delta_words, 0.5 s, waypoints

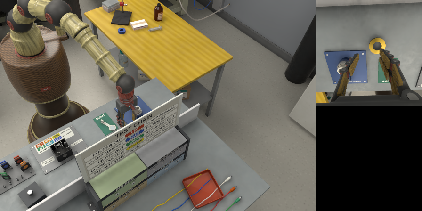R -106 1188 851, 0 100 0, -78 0 -62, 61. Base. Camera 1261, 3 78 63, 100 -4 0

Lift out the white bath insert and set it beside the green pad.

R right 37 up 10 away 89 ccw 7 close 20 B500500500
